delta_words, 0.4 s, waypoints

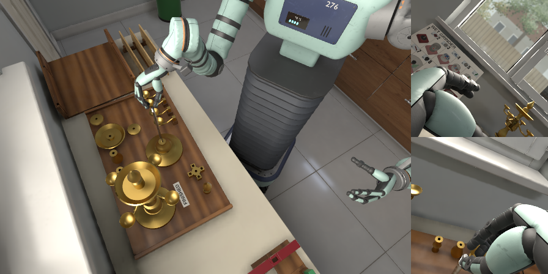R -139 538 404, -1 93 -36, -99 -6 -13, 9, tips 13 28 105, 18 50 106, 3 49 106. L 395 580 215, -92 -9 37, 37 9 93, 81, tips 13 10 103, 18 -89 104, 3 -89 105. Camera 829, 2 87 49, 100 -2 0

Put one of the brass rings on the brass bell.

R left 1 up 1 away 1 tipaway 0 open 2t500497500i500504500m500504500 L right 0 tipaway 0
